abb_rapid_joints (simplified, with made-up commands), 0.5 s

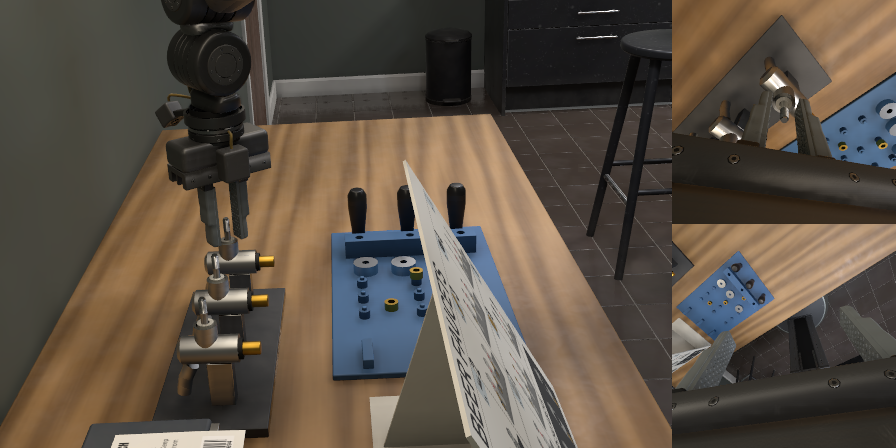R joints 150 -9 -132 96 -29 54 -157, 456 20 511, 0 0 -100, 0 -100 0, 110. L joints 85 42 -116 72 -61 5 88, 568 423 117, 0 0 -100, -56 -83 0, 25. Torso joints 904. Camera 67 1291 552, 35 -85 -40, -93 -36 -5
T_ROB_R: MoveAbsJ [149.9,-8.9,-131.6,95.6,-29.1,53.9,-157.4], v10, fine, tool0;
T_ROB_R: g_MoveTo 110.0;
T_ROB_L: MoveAbsJ [85.3,41.6,-116.1,71.7,-61.0,5.4,88.3], v10, fine, tool0;
T_ROB_L: g_MoveTo 25.3;
Set_torso [904.1];

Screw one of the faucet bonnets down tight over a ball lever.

T_ROB_R: MoveAbsJ [149.9,-8.9,-131.6,95.6,-29.1,54.0,-157.5], v10, fine, tool0;
T_ROB_L: MoveAbsJ [91.1,44.5,-113.5,82.7,-67.7,3.7,95.2], v150, fine, tool0;
T_ROB_L: g_MoveTo 44.3;
